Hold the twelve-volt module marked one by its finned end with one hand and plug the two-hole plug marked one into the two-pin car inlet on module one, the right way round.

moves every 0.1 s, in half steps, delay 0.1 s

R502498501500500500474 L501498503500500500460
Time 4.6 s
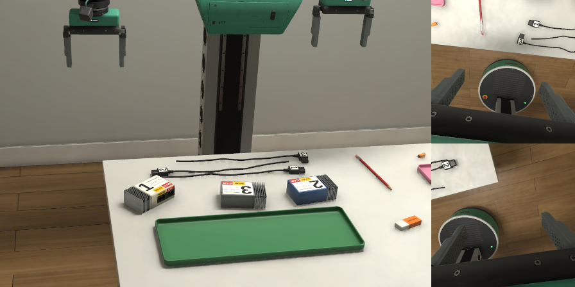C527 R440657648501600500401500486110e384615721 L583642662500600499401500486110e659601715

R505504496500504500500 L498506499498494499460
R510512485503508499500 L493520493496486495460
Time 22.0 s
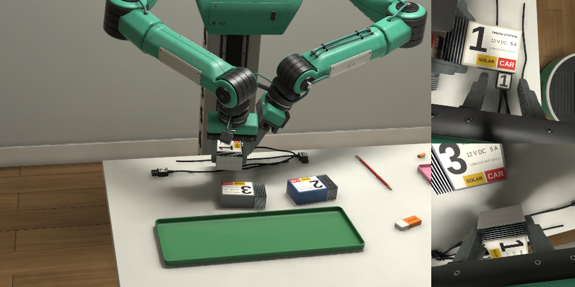C527 R521701621500596526400500499060e455632672 L531700638453588499499500600044e629636695

L501496503
L505486503
L512472503e507480500
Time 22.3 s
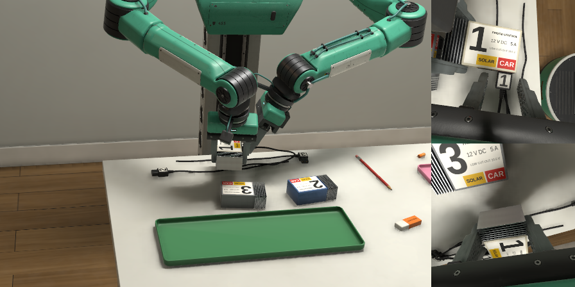C527 R521701621500596526400500499060e455632672 L531699638453588499499500600044e630636695

L522456503e515474503
R499496502500502500500 L524442504
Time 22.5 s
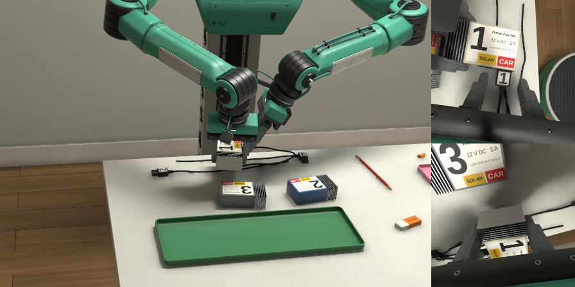C527 R521701621500596526400500499060e455632672 L533696638453589499499500600044e632632695

R487496494500506500500 L525428502
R473498487500514500500 L522422503
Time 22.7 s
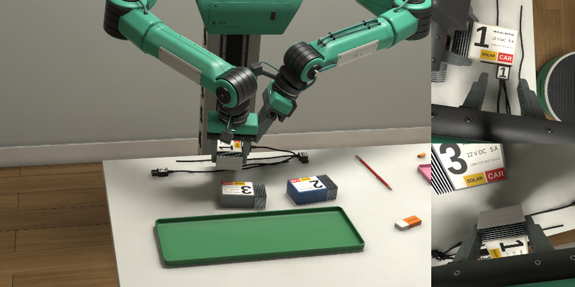C527 R521701621500596526400500500060e455632672 L536689638453588499499500600044e635629696

R456498475500522500500 L515428503
R443498467500530500500 L511438502e504468501
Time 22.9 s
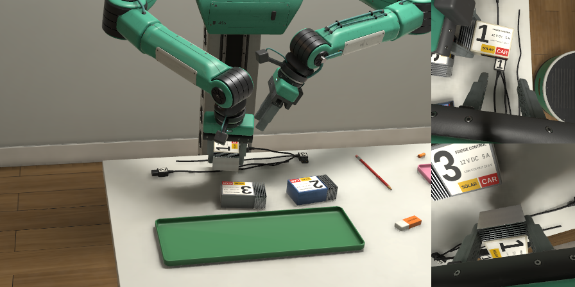C527 R517701619502596526400500507060e452632672 L538680638453588499499501600044e637625697

R430496460500536500500 L508456503
R425496457500540500500 L506470502
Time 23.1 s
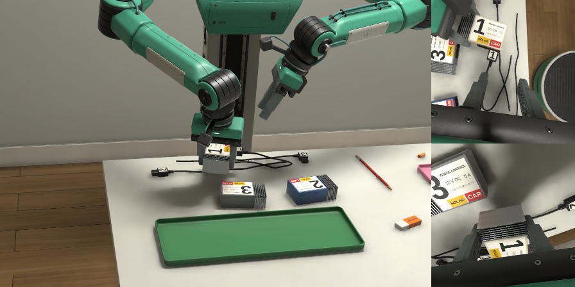C527 R510701614505596526402500520060e449632673 L539674638453588499499501600044e637622697

R422498455499540502500 L503486502
R421498452499540502500
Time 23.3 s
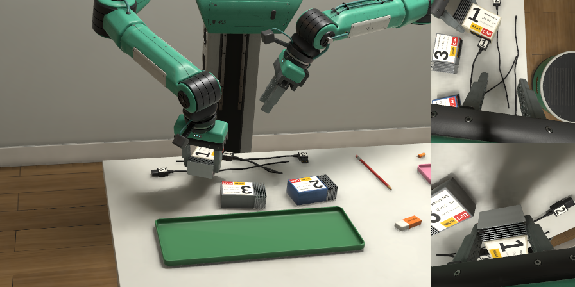C527 R501701609509596525406500535060e446633674 L540672638453588499499500600044e638621697

R421496452500542500500
R425498454500540500500
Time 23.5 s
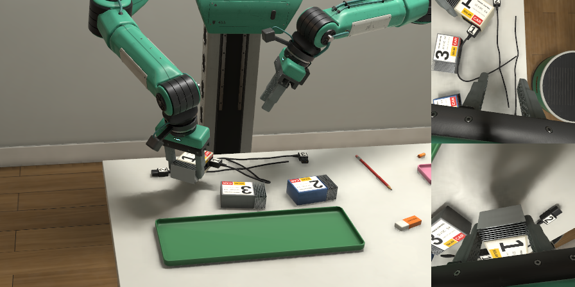C527 R492701603513596523413500549060e445633674 L540672638453588499499500600044e638621697

R438516463499532502500
R455534474499524502500
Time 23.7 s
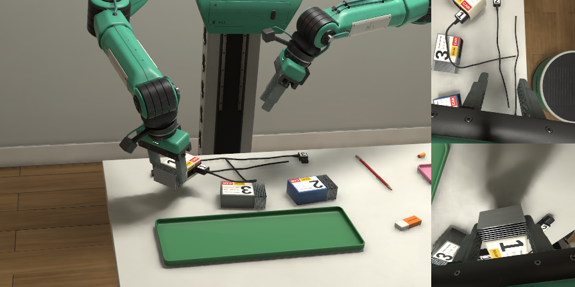C527 R484702598516596521421500561060e446635674 L540672638453588499499500600044e638621697

R478540490499514502500
R493536500
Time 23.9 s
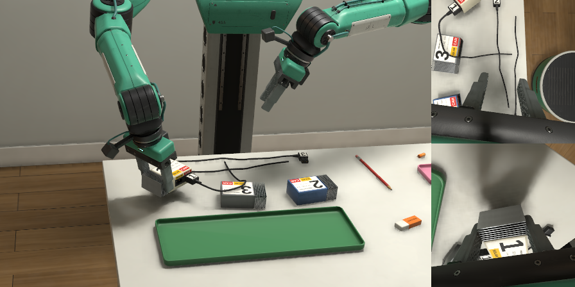C527 R480707595518596520426500568060e448637674 L540672638453588499499500600044e638621697

R501526503
R502516504
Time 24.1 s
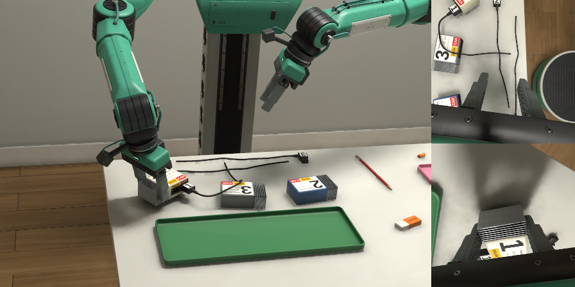C527 R479710595517597519427499568060e448638674 L540672638453588499499500600044e638621697

hold
R501500506
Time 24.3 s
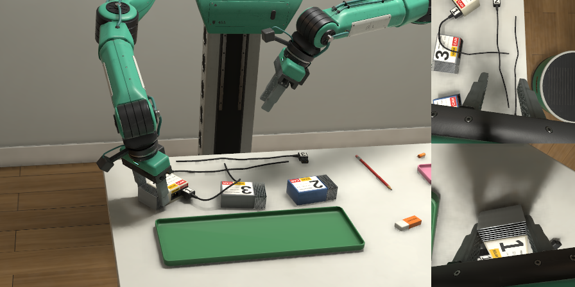C527 R480712595518596519427500568060e450640674 L540672638453588499499500600044e638621697

hold
hold
R501500506499500502524
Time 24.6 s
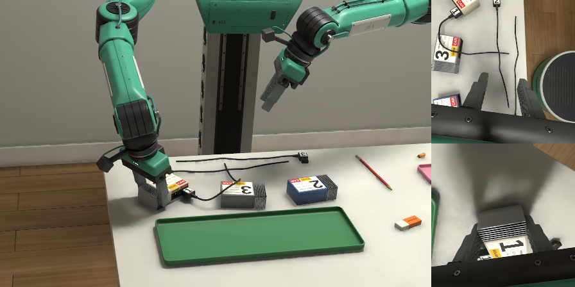C527 R480712595518596519427500568060e450640674 L540672638453588499499500600044e638621697

hold
hold
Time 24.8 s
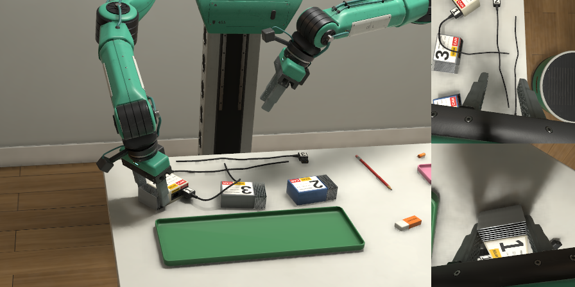C527 R480712595518596519427500568072e449640674 L540672638453588499499500600044e638621697

hold
R499488502
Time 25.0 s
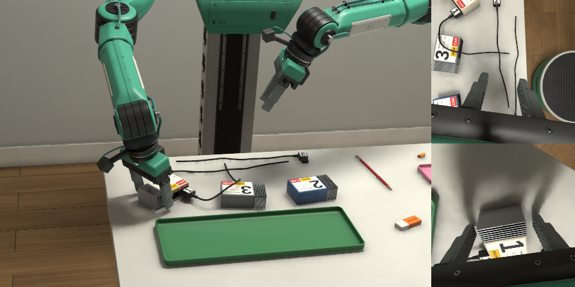C527 R480713595518597519427500568084e449640674 L540672638453588499499500600044e638621697

R497476501
R496460499
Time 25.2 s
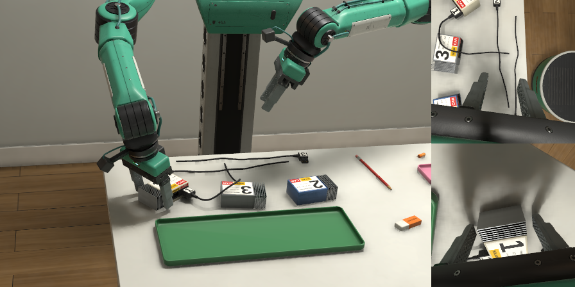C527 R479711595517597519427500568084e449639674 L540672638453588499499500600044e638621697

R493444496
R492430494
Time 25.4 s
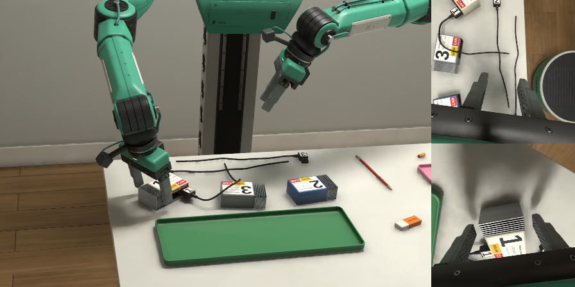C527 R479706594517597519427500568084e448636674 L540672638453588499499500600044e638621697

R493418496
R495420497
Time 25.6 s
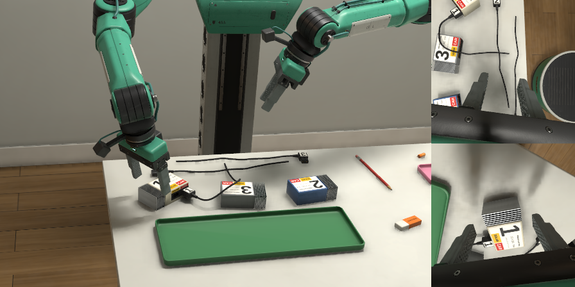C527 R478699593517597519427500568084e447632674 L540672638453588499499500600044e638621697

R497428498
R497444501
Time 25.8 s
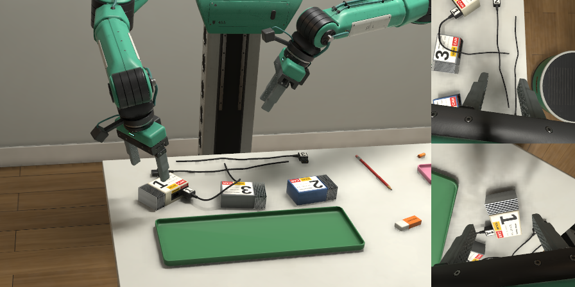C527 R477690592517597519427500568084e447628673 L540672638453588499499500600044e638621697

R497462501
R499478502
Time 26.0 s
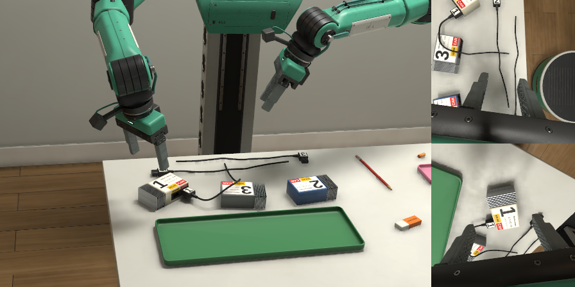C527 R477685592517597519427500568084e448626673 L540672638453588499499500600044e638621697

R501490506
R501496506
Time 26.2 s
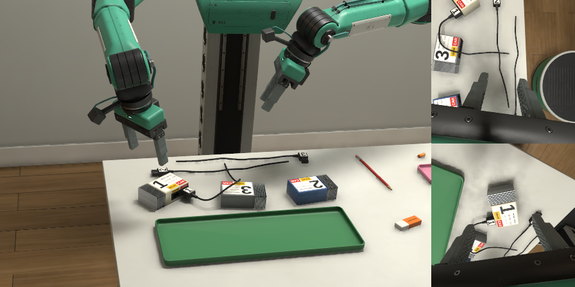C527 R477683591517597519427500568084e447625673 L540672638453588499499500600044e638621697

hold
hold
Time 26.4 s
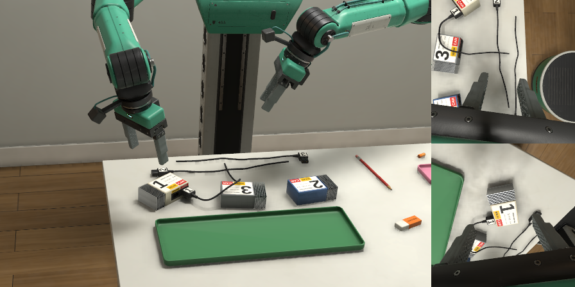C527 R476683591517597519427500568084e448625673 L540672638453588499499500600044e638621697

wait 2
R503498507
hold
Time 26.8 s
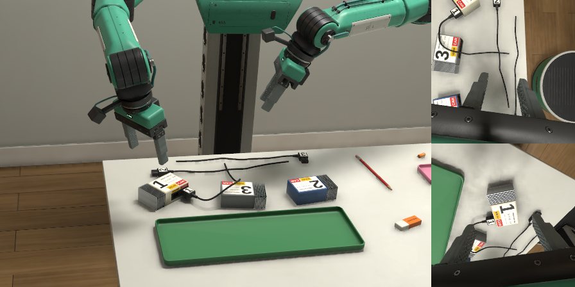C527 R477683592517597519427500568084e447625673 L540672638453588499499500600044e638621697

hold
hold
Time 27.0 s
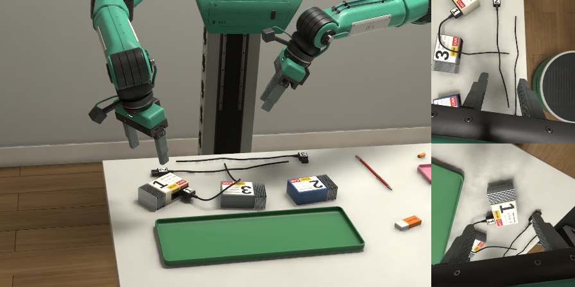C527 R477683592517597519427500568084e447625673 L540672638453588499499500600044e638621697

hold
hold
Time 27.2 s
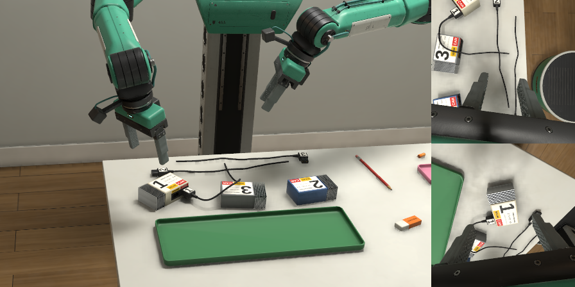C527 R477683592517597519427500568084e447625673 L540672638453588499499500600044e638621697

hold
hold
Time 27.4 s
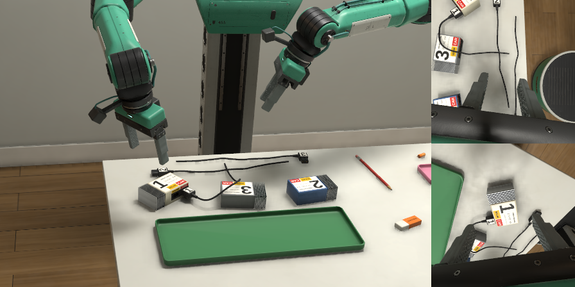C527 R477683592517597519427500568084e447625673 L540672638453588499499500600044e638621697

hold
hold
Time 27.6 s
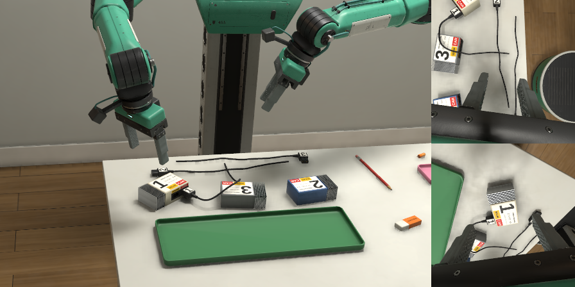C527 R477683592517597519427500568084e447625673 L540672638453588499499500600044e638621697

done
